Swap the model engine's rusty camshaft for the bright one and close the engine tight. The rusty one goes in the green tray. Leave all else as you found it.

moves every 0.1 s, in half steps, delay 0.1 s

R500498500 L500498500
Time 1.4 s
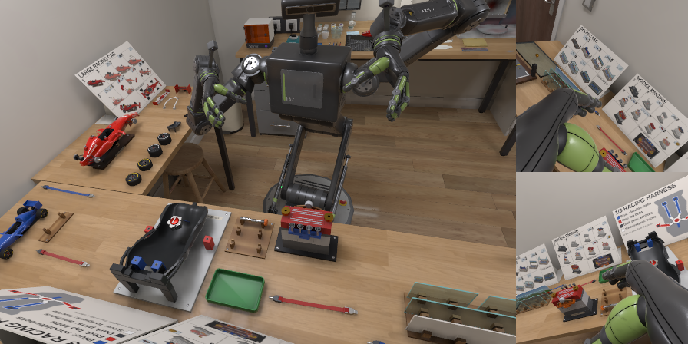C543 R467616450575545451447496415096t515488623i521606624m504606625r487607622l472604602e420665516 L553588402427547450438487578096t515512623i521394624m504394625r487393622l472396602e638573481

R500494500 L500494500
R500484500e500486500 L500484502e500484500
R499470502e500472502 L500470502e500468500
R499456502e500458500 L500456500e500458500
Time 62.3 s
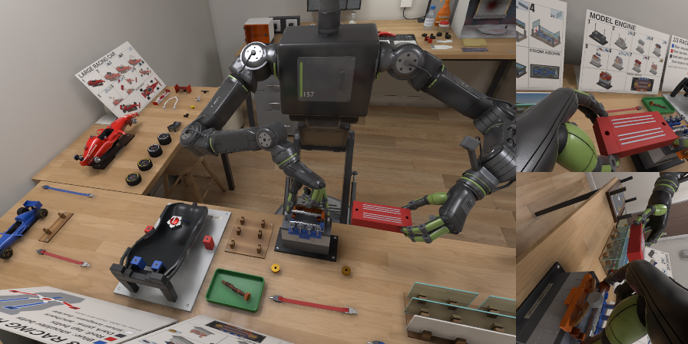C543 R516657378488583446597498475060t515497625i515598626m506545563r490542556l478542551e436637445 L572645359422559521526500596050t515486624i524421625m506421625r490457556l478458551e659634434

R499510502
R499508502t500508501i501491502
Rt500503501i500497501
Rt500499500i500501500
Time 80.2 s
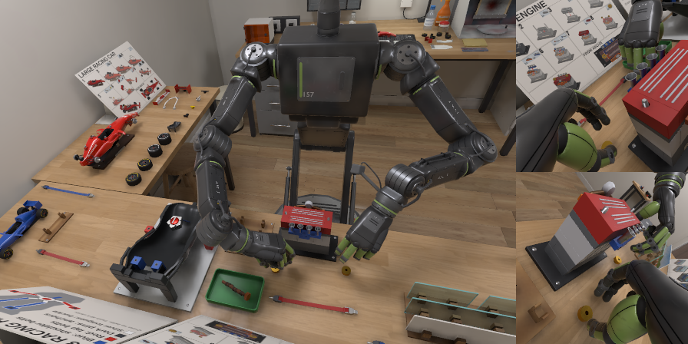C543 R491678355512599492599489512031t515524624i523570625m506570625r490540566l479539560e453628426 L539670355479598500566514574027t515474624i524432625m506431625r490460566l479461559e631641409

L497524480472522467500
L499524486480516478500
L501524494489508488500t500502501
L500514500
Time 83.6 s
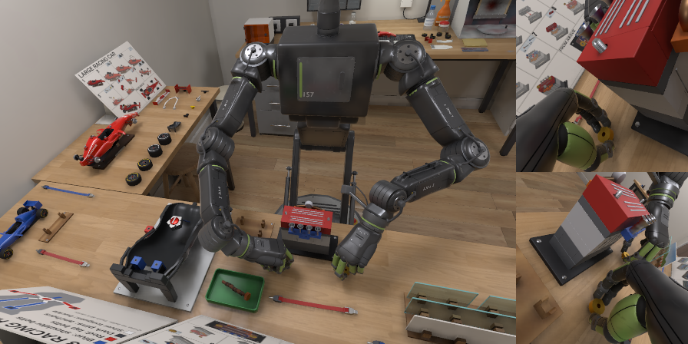C543 R491681355512599492599489513018t515531624i524565625m506563624r490541557l479541552e453628425 L539681351496599487578511561017t515467623i524436625m506435624r490458556l478459551e628640407

R503404514500482500500t501509498r500502499l500501499 L500420500500550500500
R504402516502478500500 L500420500500558500500
R506400515502476500500 L499420504500562500500
R509404522500476500500t501511497i499493498m500496499 L498424511500562500500
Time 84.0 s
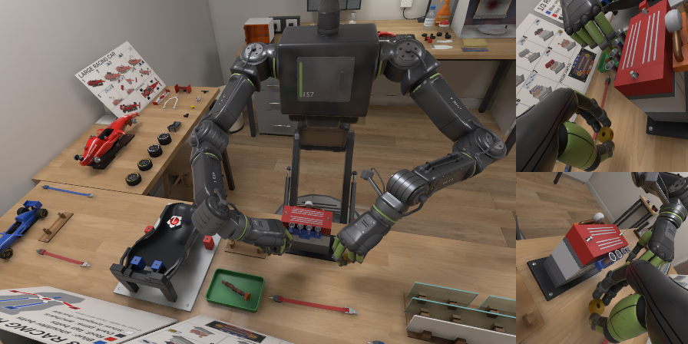C543 R492660358513599494596489526017t515532624i524564625m506563624r490543556l478542551e452619422 L539664351492599489596511527016t515467623i524436625m506435624r490457556l478459551e629629401

R516420543500476500500t501509497m500497499 L491432523502562501500
R523440564500474500500 L483442535502562500500
R528464578500474500500e481516517 L476454547500562500500
R531488579502478500500t502510497i498493498m500496499 L474462555500562500500
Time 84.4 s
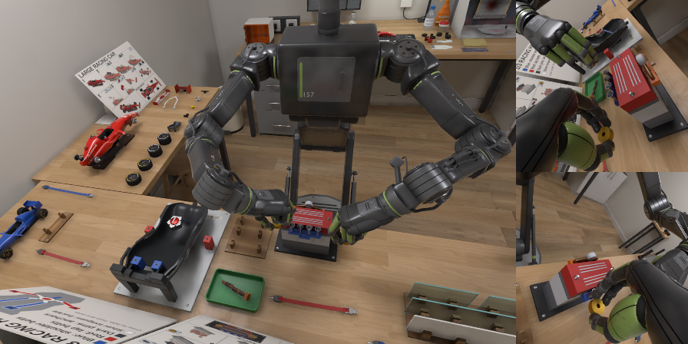C543 R496645368513599496589490544017t515532624i524564625m506563625r490543556l478542551e448617424 L537650357487599494598511481016t515467623i524436625m506435624r490457556l478459551e622624395

R524506558502486500500t502512497i498492498 L473470560502560500500
R512514532502494500500 L472476558502554500500
R506510515t502510497i499493498 L479492542500538500500
Rt501508498m500498499 L489504523500520500500
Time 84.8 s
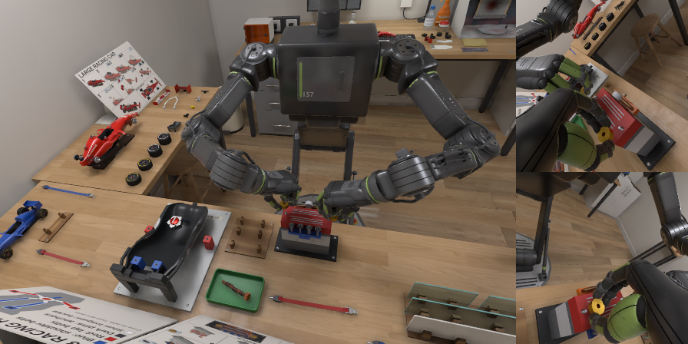C543 R500646378513599498585490552017t515532624i524564626m507563625r490543556l478542551e446621427 L531645369486599500581512442016t515467623i524436625m506435624r490457556l478459551e613622392

L496506511
Ri499494498 L501500506500502500500
hold
hold
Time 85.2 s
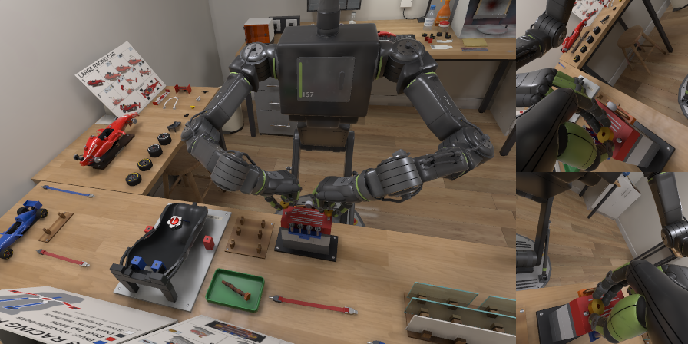C543 R501646379513599498585489552017t515531624i524564625m507563625r490543556l478542551e446621427 L530646371486599501577511438016t515467623i524436625m506435624r490457556l478459551e612623392

R501510498500498502500 L500510502503500497500i499506498m501505499
R503522495501498504500 L502522501505500495500
R503522497501500504500 L502522501
R502514501 L502514501
